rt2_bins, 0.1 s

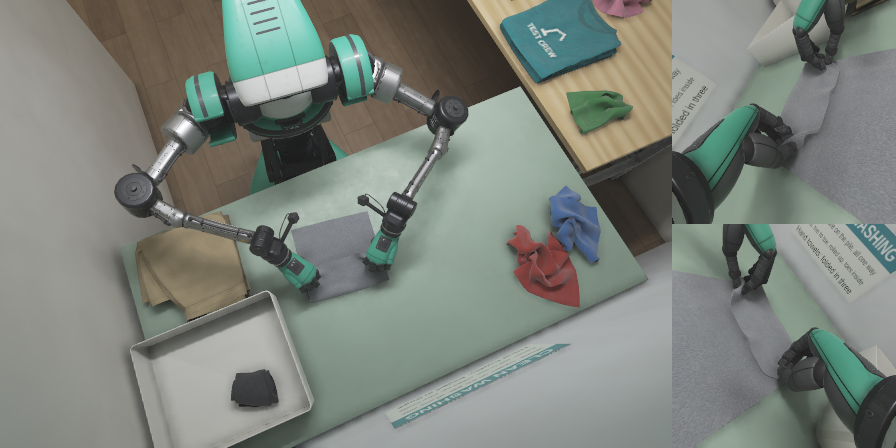R 576 -73 29, 8 7 -99, 79 60 11, 0, tips 14 46 122, 16 60 126, 3 55 124, -12 51 122, -28 54 109. L 585 117 31, 8 -8 -99, -74 67 -11, 0, tips 23 -42 123, 27 -56 126, 4 -55 125, -12 -49 121, -28 -51 109. Base. Camera 791 -33 1206, -28 6 -96, 29 96 -2

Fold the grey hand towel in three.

0 127 128 127 128 128 128 255 127 120 133 129 133 130 128 131 130 128 131 128 128 130 128 127 129 127 128 128 128 255 127 136 133 129 124 130 128 124 130 127 125 129 128 125 128 128 128 128
